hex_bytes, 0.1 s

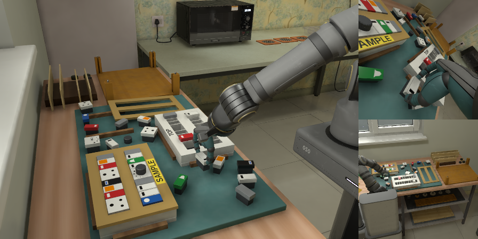R 60 440 645, 0 100 0, -45 0 90, 23, tips 13 14 104, 14 64 105, 5 36 57. Base. Camera 1321, 0 46 89, 100 0 0

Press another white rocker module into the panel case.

7DF8597B48028038EEE45800800800800800800800800800800800800
